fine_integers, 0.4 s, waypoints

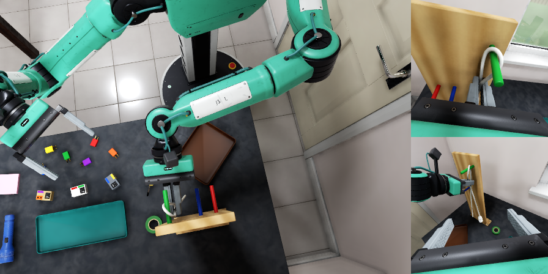R 459 -484 482, 74 51 -45, 58 -81 4, 110. L 650 -310 416, 89 -20 -41, -22 -97 0, 6. Camera 669 -240 1092, -23 8 -97, 34 94 0
45881,-48430,48158,-23274,-7794,-14519,11000,65002,-31048,41600,25291,-2873,16307,556

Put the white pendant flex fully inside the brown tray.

45907,-48463,48150,-23273,-7795,-14517,11000,64612,-30979,41839,25249,-2738,16237,0
